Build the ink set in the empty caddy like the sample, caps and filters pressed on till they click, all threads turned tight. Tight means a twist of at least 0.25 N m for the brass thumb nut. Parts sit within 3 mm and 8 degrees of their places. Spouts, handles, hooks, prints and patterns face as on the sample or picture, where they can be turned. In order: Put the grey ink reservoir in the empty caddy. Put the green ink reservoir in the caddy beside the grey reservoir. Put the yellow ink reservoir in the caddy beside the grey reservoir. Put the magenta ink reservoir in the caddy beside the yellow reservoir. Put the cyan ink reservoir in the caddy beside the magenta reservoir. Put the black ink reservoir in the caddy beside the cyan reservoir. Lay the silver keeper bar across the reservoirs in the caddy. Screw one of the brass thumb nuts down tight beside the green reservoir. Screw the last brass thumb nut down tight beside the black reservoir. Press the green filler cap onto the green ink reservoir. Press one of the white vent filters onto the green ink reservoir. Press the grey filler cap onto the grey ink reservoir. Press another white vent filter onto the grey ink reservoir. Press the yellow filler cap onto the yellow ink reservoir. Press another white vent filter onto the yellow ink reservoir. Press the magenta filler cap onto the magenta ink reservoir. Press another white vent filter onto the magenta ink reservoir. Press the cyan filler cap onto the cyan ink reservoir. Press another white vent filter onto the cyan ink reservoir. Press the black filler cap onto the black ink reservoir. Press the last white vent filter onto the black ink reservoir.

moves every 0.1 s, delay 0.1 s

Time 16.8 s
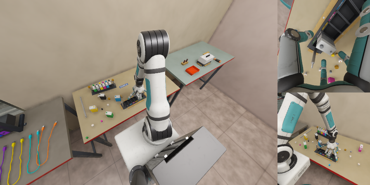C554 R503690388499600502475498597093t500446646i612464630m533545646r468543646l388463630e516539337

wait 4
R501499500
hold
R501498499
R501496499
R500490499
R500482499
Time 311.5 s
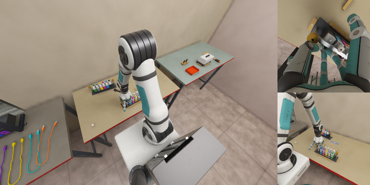C554 R473686368500600501597500525008t500488645i589471645m506509646r493511646l400467640e502536326

R501510499t500512493m494491494r506491494
R501504499t500500501m500499500r500499500
R501500500t500499500m500501500r500501500
R502498500
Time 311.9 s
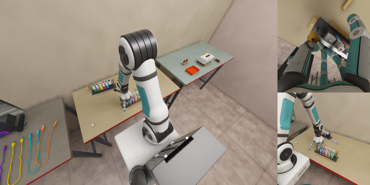C554 R474686367500600500597500525011t500486646i589471645m507511646r493512646l400467640e503535324

R501498500t500499499m500500499r500500499
Ri502499499m501501499r499500499l499500499
Rt500496499i503499499m503504499r497503499
R501498500t500490500i513496493m507509500r494507500l493498494
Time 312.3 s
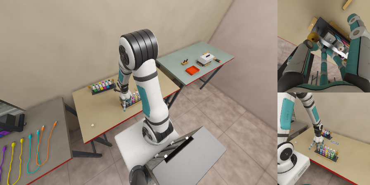C554 R474685367500600500597500524014t500485646i590471644m508512646r492513646l400468640e503535324

R501497500t500484501i516495491m508510501r492509501l490497492
R501495499t500481501i515495490m510513501r493509501l490497492
R500488498t500481502i511496491m508512502l493498494
R496481496500499500500t500482503i505498496m507512502
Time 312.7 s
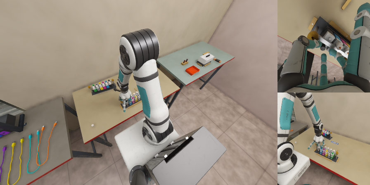C554 R474683367500600500597500524040t500472643i607466635m518522645r484523646l390464632e504534322

R481479486500494500500t500486503i507497493m503507501l497499498
R465484475500489500500t500497502i506498494m499499500
R455493468500487500500t500508501i503499497m497496500
R452502466500487501500t500510500
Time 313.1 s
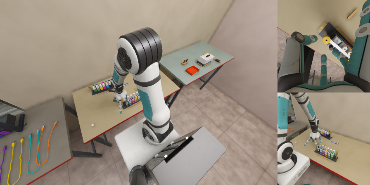C554 R464676360500600500594500535052t500461647i612464630m520527646r483524646l387464629e504531316

R453508465500487501500
R453511466499487501500t500503500
R453513466499487500500
R453514467499487500500t500501500
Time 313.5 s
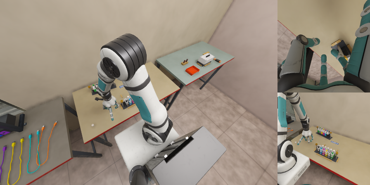C554 R440681343501600500584499555044t500470647i612463629m518524646r483524646l387464629e490535311

R454515467500487501500
R454516467500488501500
R454517466499489501500
R455518467499490501500
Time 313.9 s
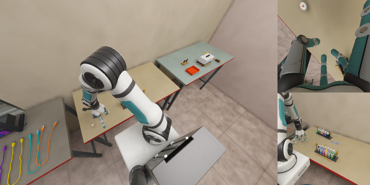C554 R422687330501600500574499567044t500470647i612463629m518524646r483524646l387464629e480540308

R458518470500491501500
R463516473500493501500
R473511480499495501500
R483507487
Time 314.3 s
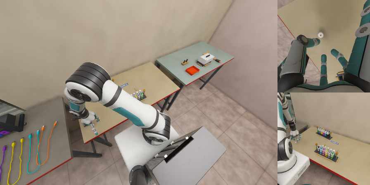C554 R404695317501600500565499576044t500470647i612463629m518524646r483524646l387464629e465551303

R491504494
R497502497500500501500
R499500499
R501499499
